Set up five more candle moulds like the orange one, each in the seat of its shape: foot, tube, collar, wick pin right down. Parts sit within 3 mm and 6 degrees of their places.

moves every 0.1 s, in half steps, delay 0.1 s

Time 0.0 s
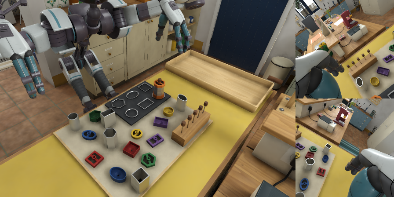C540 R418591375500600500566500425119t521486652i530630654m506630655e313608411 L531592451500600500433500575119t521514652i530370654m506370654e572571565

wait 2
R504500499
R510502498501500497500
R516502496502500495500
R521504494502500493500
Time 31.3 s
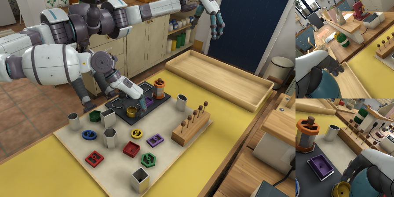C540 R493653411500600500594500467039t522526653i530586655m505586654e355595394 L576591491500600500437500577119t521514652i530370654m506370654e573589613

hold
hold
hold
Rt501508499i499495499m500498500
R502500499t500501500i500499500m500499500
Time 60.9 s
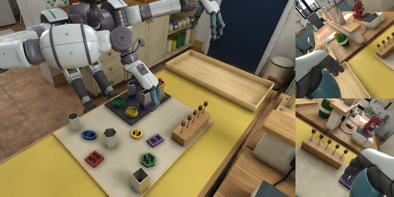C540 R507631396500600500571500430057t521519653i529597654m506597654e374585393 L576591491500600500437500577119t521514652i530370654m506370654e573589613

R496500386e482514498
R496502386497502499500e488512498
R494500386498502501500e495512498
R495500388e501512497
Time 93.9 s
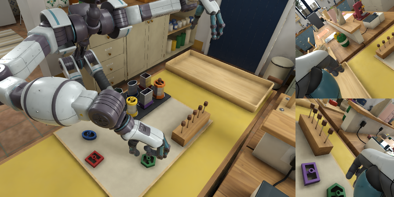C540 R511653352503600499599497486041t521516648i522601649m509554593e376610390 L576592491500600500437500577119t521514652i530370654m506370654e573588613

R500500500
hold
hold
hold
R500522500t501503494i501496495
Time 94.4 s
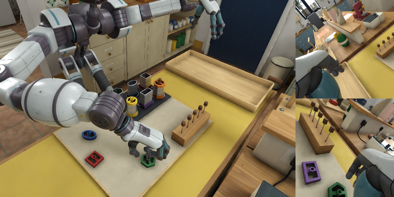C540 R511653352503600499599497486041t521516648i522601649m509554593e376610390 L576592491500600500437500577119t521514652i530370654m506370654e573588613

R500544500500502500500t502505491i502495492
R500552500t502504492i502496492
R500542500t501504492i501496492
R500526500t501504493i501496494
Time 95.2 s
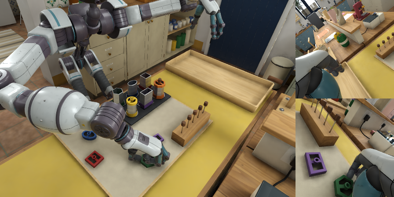C540 R511662353503600499599496485029t524524636i524592637m509554592e376615390 L576591491500600500437500577119t521514652i530370654m506370654e573588613

Rt500505501i501493499e502496499
R502500499t500506499i501494497m500500496
R502490499m500500496
R499466503499498498500m500500496
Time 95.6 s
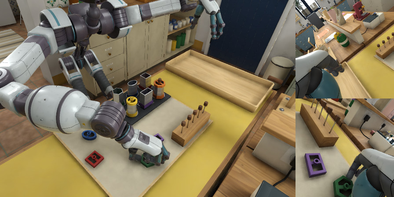C540 R511662352503600499599497485028t523524636i525591636m509554587e376614390 L576592491500600500437500577119t521514652i530370654m506370654e573588613

R496438506499496498500m500500496
R489416521500490500500m500500496e494464500
R481408540500486500500e481460501
R472414560500484500500i501495499m500500497e467466502
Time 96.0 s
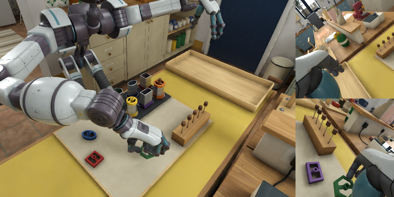C540 R509646357504600498600496491028t523524636i525591635m509554582e374607390 L576591491500600500437500577119t521514652i530370654m506370654e573588613

R465432574501484502500e463476504
R458446585501484502500m500501498e451484506
R455460593502484499500e447488508
R451480599503484501500t501505498m500502499e445496509
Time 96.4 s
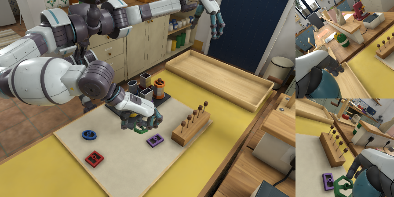C540 R501635374504600498600496503028t523524636i525592636m509554580e364604392 L576592491500600501437499577119t521514652i530370654m506370654e573589613

R451486601503484501500e448496510
R451498601503486501500e448504510
R451498601503484501500e451502511
R452500603503484501500e455502511
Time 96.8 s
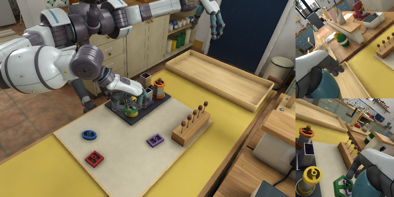C540 R489633397504600499599496515029t524524635i525592636m509556579e352604394 L576592491500600500437500577119t521514652i530370654m506370654e573589613

R452498603503484501500e459498512
R450502603503484501500e459504512
R453504598503484501500e459502512
R459510587503486501500
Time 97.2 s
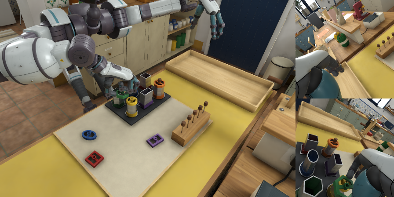C540 R479633418504600499597496526029t524524635i525592636m509556579e343604396 L576592491500600500437500577119t521514652i530370654m506370654e573589613

R468514571503488501500
R479518545503492501500
R490518519
R500514504503498501500
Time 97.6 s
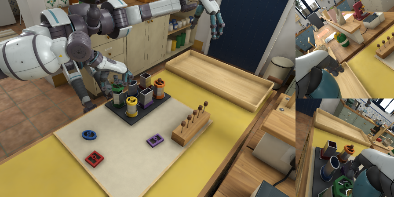C540 R476636426504600500595496530029t524524635i525592636m509556579e340605398 L576591491500600500437500577119t521514652i530370654m506370654e573589613

hold
hold
hold
R499508498503498501500
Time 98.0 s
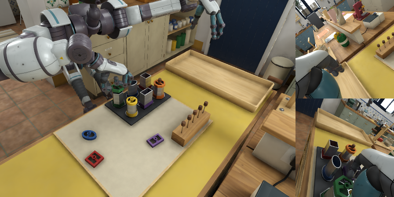C540 R476637426504600500595496531029t524524635i525592636m509556579e340605397 L576592491500600500437500577119t521514652i530370654m506370654e573589613

R501518497504496500500
R501520497
R499516498
R500512500
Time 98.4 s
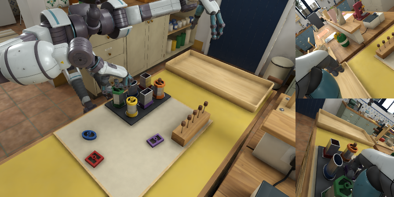C540 R476640425503600503595496532029t524524635i525592636m509556579e340607397 L576592491500600500437500577119t521514652i530370654m506370654e573589613

R501512502
R501514502
R500518500
hold
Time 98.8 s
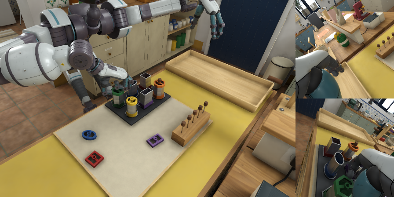C540 R476642425504600502595496532029t524524635i525591635m509556579e340608397 L576591491500600500437500577119t521514652i530370654m506370654e573589613

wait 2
R499506498t501503500i500498500
R499504498t500501500i500499500
R500502500t500499501i500501500
R500500500t498499502
R500498500t498499502i500501501
R500494500t498499503i500501502
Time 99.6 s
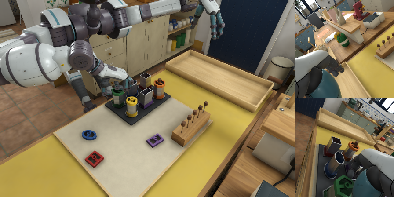C540 R476642425504600502595496532032t523522636i525593636m509556579e340608397 L576592491500600500437500577119t521514652i530370654m506370654e573589613

R500474500t501495509i499503507e500484500
R500452494t499497507i499504507
R493440466t498499503i498503506m500499505
R489446433500502500500t498500499i499501502m500500507
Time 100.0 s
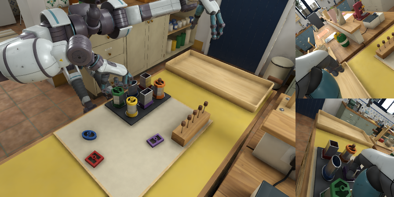C540 R475632421504600502595496532037t521519644i523598644m509555582e340605397 L576592491500600500437500577119t521514652i530370654m506370654e573589613

R484466405500506500500m500500507
R481488391498506501500t502499499m500500507e485498506
R479500386498506501500m500499506e485500506
R480500388498506501500m500499505e493502503
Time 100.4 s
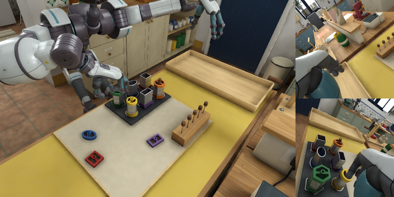C540 R472629401504600502596496529037t522519642i523598644m509555590e337605399 L576591491500600500437500577119t521514652i530370654m506370654e573589613

R480502388498508501500e498504501
R481504387498508501500e504502499
R481510387498506501500
R480520390498506501500
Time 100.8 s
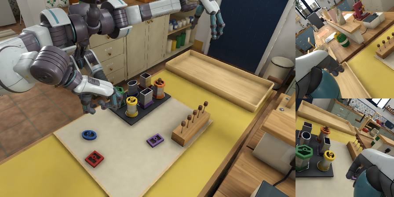C540 R468630378504600502597496524037t523518642i523598644m509554592e337606398 L576591491500600500437500577119t521514652i530370654m506370654e573589613

R482534393497508499500
R485550401496508500500
R487570417496506501500e506516498
R490586435498506501500e502518499
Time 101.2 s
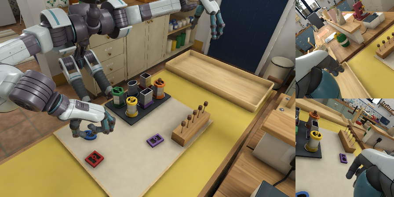C540 R464640357504600501598496519037t523518642i523598644m509554592e339609398 L576591491500600500437500577119t521514652i530370654m506370654e573589613

R494582462498506501500
R496568484
R499538496
R500514500497502499500
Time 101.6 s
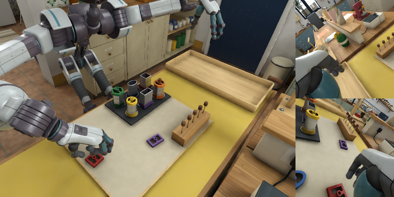C540 R463654352503600500599497517037t523518642i523598644m509554592e339613398 L576592491500600500437500577119t521514652i530370654m506370654e573588613

hold
hold
R501512502t500502497i500498497
R501526502t501505492i501495492
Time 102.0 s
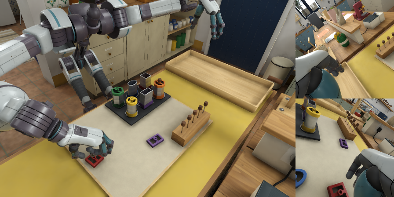C540 R463656352504600500599496516035t523520641i523596642m509554592e338613398 L576591491500600500437500577119t521514652i530370654m506370654e573588613

R501530502t502505492i502496492
R500522500t501504494i501496495
Rt501503498i501496499
R500504500t500503499i500496499
